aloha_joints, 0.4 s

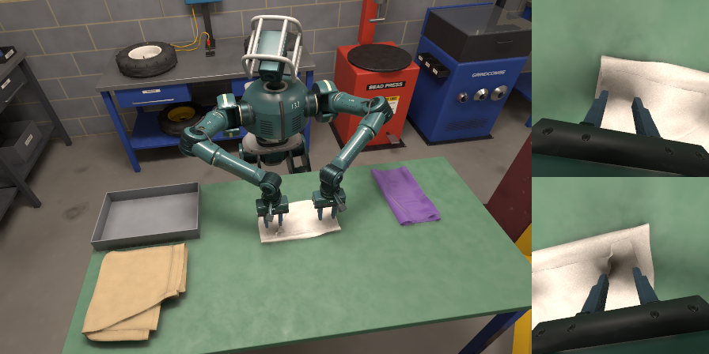R joints 110 26 -118 91 -71 71 61, 493 -117 852, 0 1 -100, -6 -100 -1, 40. L joints 113 18 -124 86 -65 67 53, 503 86 852, 1 0 -100, -6 -100 0, 40. Torso joints 286. Base. Camera 1258 -248 1823, -72 11 -69, 19 98 -5
[1.971, 0.313, -2.161, 1.498, -1.129, 1.172, 0.917, 0.36, 1.920, 0.458, -2.066, 1.590, -1.244, 1.234, 1.058, 0.37, 0.286, 0.000, 0.000, 0.000]

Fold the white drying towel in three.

[1.956, 0.309, -2.168, 1.499, -1.140, 1.156, 0.922, 0.36, 1.905, 0.457, -2.072, 1.591, -1.258, 1.218, 1.063, 0.37, 0.286, 0.000, 0.000, 0.000]
